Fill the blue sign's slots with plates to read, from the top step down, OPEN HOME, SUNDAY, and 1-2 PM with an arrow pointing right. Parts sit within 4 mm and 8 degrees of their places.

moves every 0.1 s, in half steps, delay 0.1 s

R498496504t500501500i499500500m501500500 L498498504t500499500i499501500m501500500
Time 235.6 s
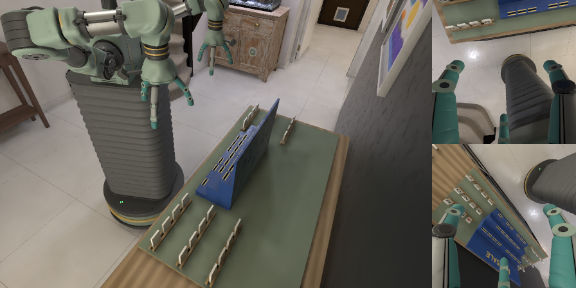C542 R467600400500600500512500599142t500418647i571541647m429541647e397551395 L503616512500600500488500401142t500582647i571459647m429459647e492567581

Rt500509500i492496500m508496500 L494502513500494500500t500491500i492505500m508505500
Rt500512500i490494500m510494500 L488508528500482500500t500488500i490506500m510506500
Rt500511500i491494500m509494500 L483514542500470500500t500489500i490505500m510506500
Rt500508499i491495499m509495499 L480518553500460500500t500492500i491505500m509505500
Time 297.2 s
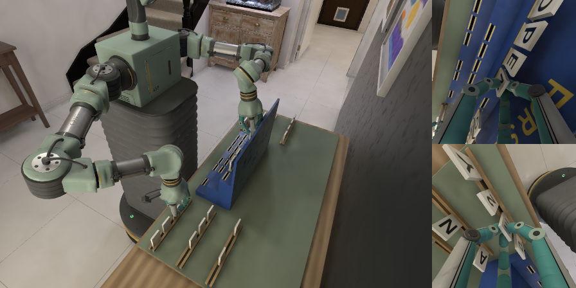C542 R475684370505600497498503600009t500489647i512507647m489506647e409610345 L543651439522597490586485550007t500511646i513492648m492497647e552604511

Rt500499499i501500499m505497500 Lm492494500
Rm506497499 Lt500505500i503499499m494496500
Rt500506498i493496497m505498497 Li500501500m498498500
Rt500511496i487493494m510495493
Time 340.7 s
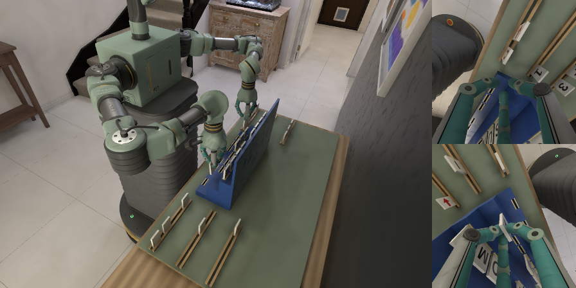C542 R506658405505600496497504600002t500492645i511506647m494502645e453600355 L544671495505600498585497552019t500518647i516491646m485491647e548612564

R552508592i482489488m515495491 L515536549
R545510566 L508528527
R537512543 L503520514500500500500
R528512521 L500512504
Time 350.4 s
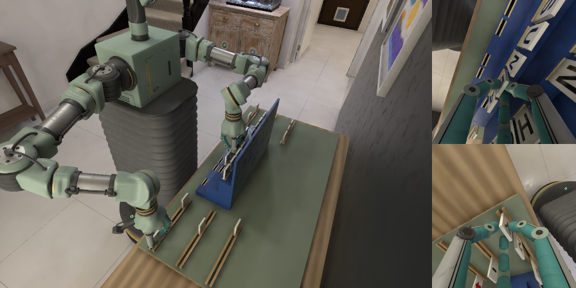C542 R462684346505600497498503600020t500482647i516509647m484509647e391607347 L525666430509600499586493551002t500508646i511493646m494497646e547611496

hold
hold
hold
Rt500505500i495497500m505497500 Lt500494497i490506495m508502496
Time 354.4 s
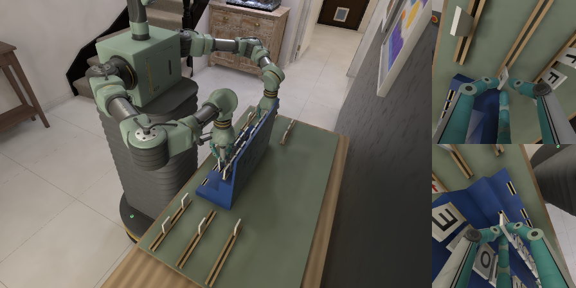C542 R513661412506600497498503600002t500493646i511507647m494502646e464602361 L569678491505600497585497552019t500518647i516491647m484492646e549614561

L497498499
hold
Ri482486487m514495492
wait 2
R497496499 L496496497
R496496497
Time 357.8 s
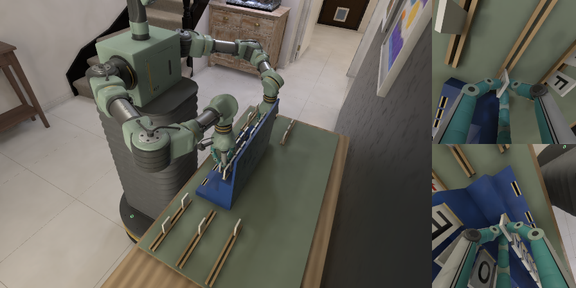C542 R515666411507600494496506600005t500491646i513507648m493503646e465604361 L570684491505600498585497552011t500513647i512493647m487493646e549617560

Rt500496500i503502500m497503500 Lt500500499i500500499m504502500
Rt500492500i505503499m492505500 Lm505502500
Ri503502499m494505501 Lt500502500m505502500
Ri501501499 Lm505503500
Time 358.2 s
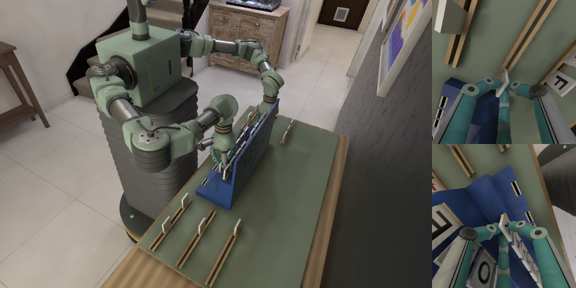C542 R515666411507600494496506600016t500485646i516509647m488506646e465604361 L570684491505600498585497552009t500512646i513493647m491495647e549617560

Rt500499501i499500500 Lt500498499i496502498m504502497
Rm499501500 Lt500492496i489506494m509505493
Lt500488494i484509491m514507489
L497496499t500489494i483509490m515507490
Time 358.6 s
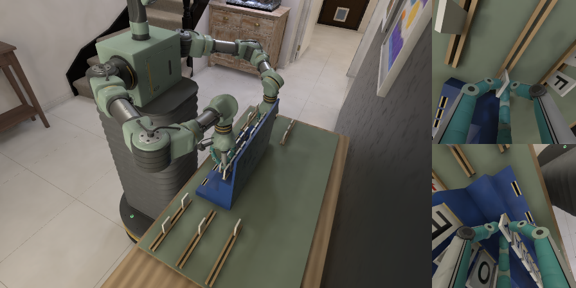C542 R515666411507600494496506600020t500482647i516510647m485509647e465604361 L570684491505600498585497552004t500510645i512494646m494498645e549617560

R497484499 L497486499
R495470498 L497474499t500491495
R488454491 L492454502
R477450478 L486442508
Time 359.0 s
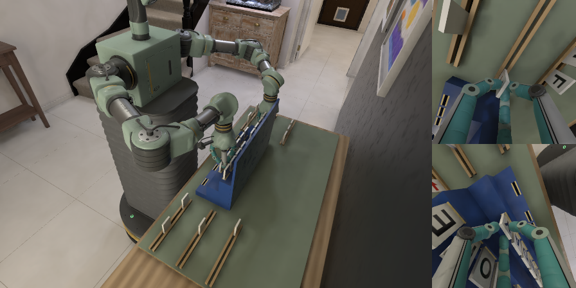C542 R515664411507600494496506600020t500482647i516509647m485509647e464603361 L570682491505600498585497552002t500509645i511494646m494499645e549616560

R460462451 L464442517
R443482424503500501500 L436452525
R430502401 L408464516
R427514390 L389474497
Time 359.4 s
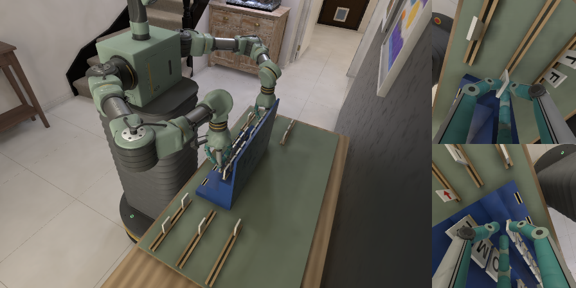C542 R509659403507600495496506600020t500482647i516509647m485509647e457599357 L564674493505600497585497552002t500509645i511494646m494499645e548612563

R431526381501502502500 L381484469
R442532377502502504500 L382494446
R458540373 L393502433
R476546372 L406506432
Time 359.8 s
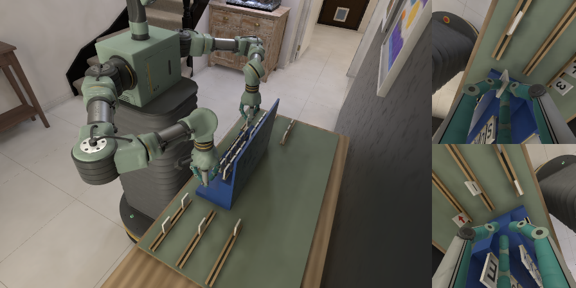C542 R498663383506600496496504600020t500482647i516509647m485509647e438601348 L545672488506600498585496552002t500509645i511494646m494499645e549613561

R490550380501502502500 L431512440
R502550394 L454514450
R507546417 L479514466
R509542441500500500500 L495512478
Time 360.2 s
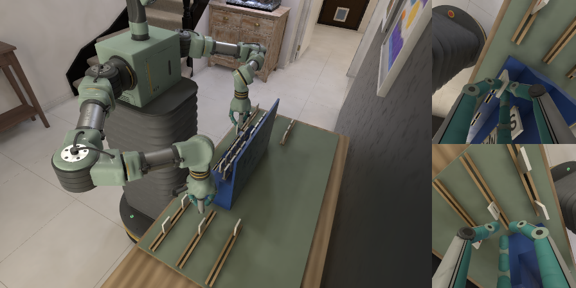C542 R497671364504600497497503600020t500482647i516509647m485509647e427605346 L535674478505600498585496552002t500509645i511494646m494499645e552616548

R506534465 L503508489
R502524483 L506504494
R502514495
R500508500
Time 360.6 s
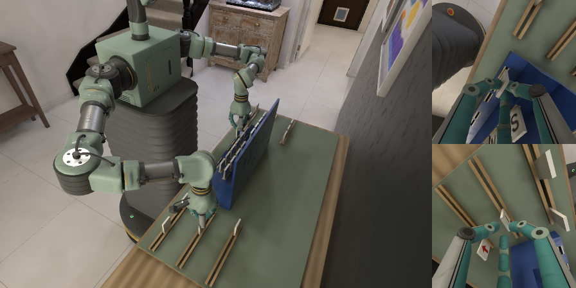C542 R498677358504600498497503600020t500482647i516509647m485509647e427607346 L535675476505600498585497552002t500509645i511494646m494499645e552618544

hold
R498500501 L499498503m514505491
hold
Lm514505492
hold
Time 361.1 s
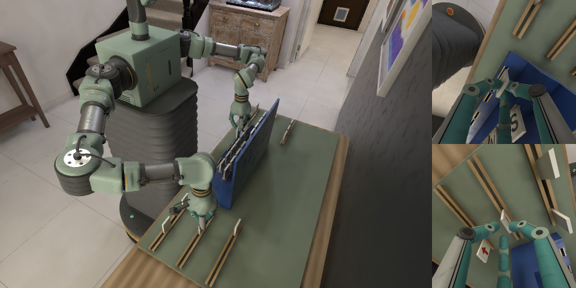C542 R498678358504600497497503600020t500482647i516509647m485509647e427608346 L535675476505600498585497552002t500509645i511494646m494499645e552618544

hold
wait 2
R500496504 L499498503
L500498504
hold
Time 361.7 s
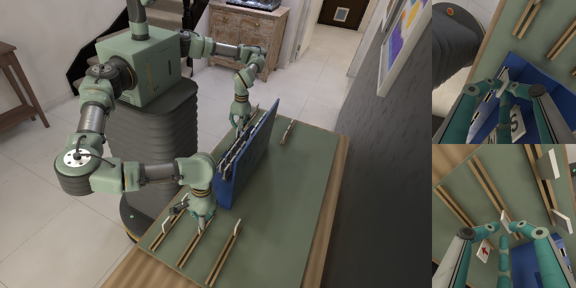C542 R498678358504600497497503600020t500482647i516509647m485509647e427608346 L535675476505600498585497552002t500509645i511494646m494499645e552618545

hold
hold
L498498501
R499502503 L498502501502500499500
R501506502 L497506499505500497500
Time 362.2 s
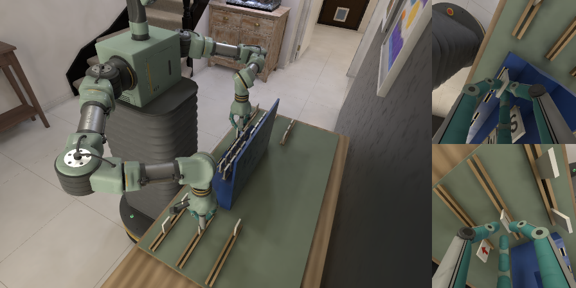C542 R498678358504600497497503600020t500482647i516509647m485509647e427608346 L535676476505600498585497552002t500509645i511494646m494499645e552618545

R501510502 L497510499507500496500
R498512501 L499512498
R498512501 L499512498
R496512502 L500510500
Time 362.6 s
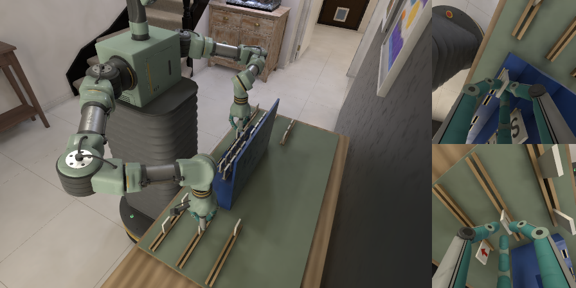C542 R498680358504600497497503600020t500482647i516509647m485509647e427609346 L535677476507600501585494552002t500509645i511494646m494499645e552618543

R499512503 L500510500
R499512503e503502501 L501508502
R499512503 L501508502
R499510503 L501508502
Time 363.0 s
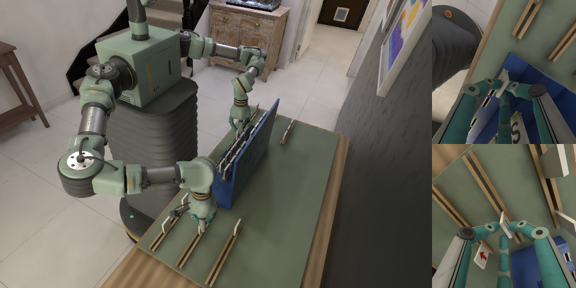C542 R498683358504600497497503600020t500482647i516509647m485509647e428610346 L536679476507600501585494552002t500509645i511494646m494499645e552619542

R499506503 L500508500
L500506500
hold
L501500502
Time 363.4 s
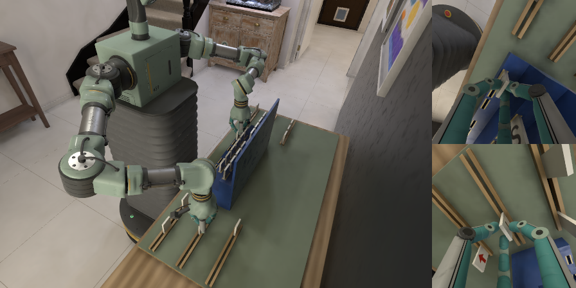C542 R498684358504600497497503600020t500482647i516509647m485509647e428610347 L536681475507600501585494552002t500509645i511494646m494498645e552620542

hold
hold
hold
Rt500504500i496498500m503498500 Lt500492496i487507493m511504494
Rt500506500i495497500m504497500 Lt500497499i495503498m504502498
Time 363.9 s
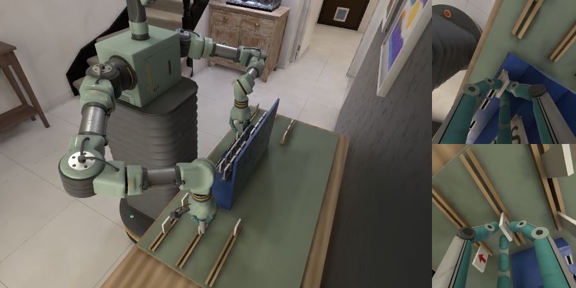C542 R498684358504600497497503600020t500482647i516509647m485509647e428610347 L536681475507600501585494552002t500509645i511494646m494498645e552620542

Ri495497500m504497500 Lt500501500i501500500m499500500
Rt500506500i495497500m505497500 Lt500502500i502499500m498499500
Rt500506500i499499500m505498500 Lt500503500i502498500m497498500
Rt500500499i499499499m505498500 Lt500504500i503498500m497498500
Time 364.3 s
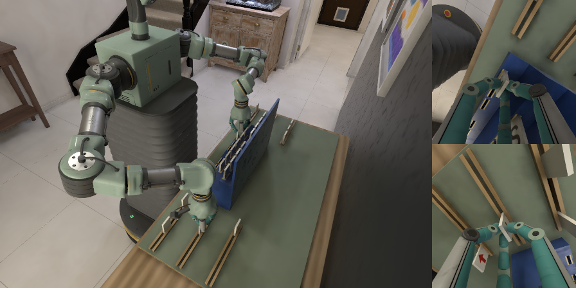C542 R498684358504600497497503600010t500488647i512507648m488506647e428610347 L536681475507600501585494552006t500511645i513493646m493498645e552620542

Rt500499499m506497500 Lm497498500
Rm506497499 Lm495496500
Rt500507497i492496496m505497496 Lt500503501i500499500m495496501
Rt500512495i485492492m511494492 Lm496496501
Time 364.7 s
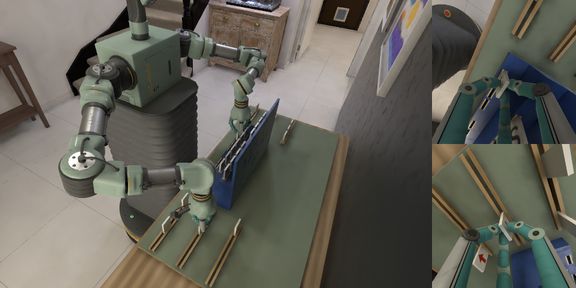C542 R498684358504600497497503600007t500489647i513507648m493503648e428610347 L536681475507600501585494552013t500514645i516492646m489496645e552620542

R498496501t500516493i480489488m516492488 L498496501t500503501m497497501
R498486501 L498484501
R499472503t500512494 L497470504
R497454511i482488489m515492490 L501456515
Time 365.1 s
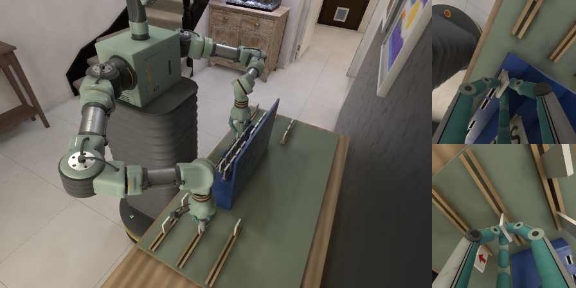C542 R498684358504600497497503600002t500493646i511507647m494503646e428610347 L536681475507600501585494552019t500517646i515491646m485492646e552620542

R492440523 L508450532
R481440553 L523460558498500501500
R473446585 L534476584
R472460613500500500500 L547492607
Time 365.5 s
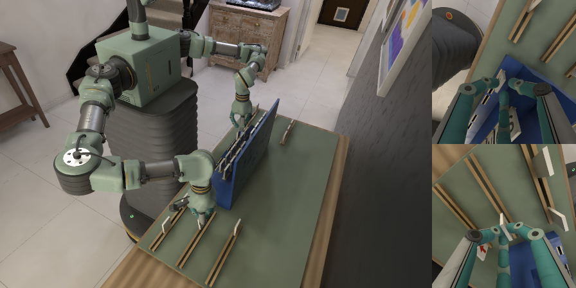C542 R497676361505600497497503600002t500493646i511507647m494502646e427607346 L537674479507600501585494552019t500518646i515491646m485491646e552616546

R478470631 L556500620498500501500
R489480638 L559504625498500501500
R499486641 L560504627496500502500
R511490642e599510528 L560504627
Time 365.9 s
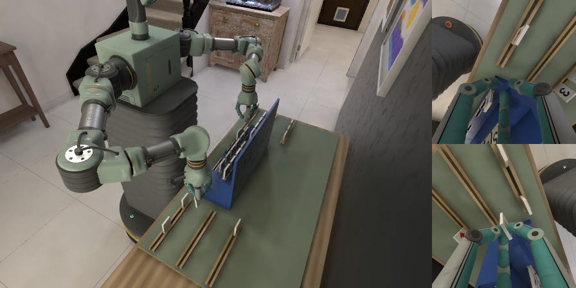C542 R494671380505600497497503600002t500493646i511507647m494502646e430606347 L546673497506600500585495552019t500518646i515491646m485491646e547613567

R522494641502500499500e610510536 L560502627
R530496639e622510548 L559502625498500501500
R535498636 L558500623
R541498635 L554500616
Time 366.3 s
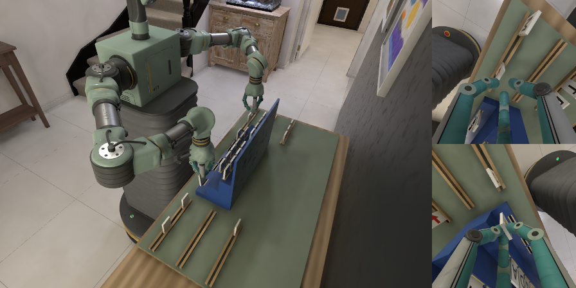C542 R497670402505600497497503600002t500493646i511507647m494502646e447607352 L556674517505600498585497552019t500518646i515491646m485491646e536610586

R547500634 L548502606
R551502632 L537506585499500498500
R554502630 L527512563
R557502626 L517514539
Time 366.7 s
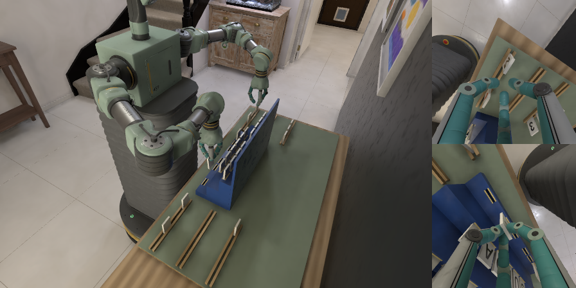C542 R504670424505600497497503600002t500493646i511507647m494502646e468609364 L564675535504600498585498552019t500518646i515491646m485491646e527608597

R559504625 L510514522500500500500
R562504623501502497500 L503510510
R562506623 L499506503
R562506614
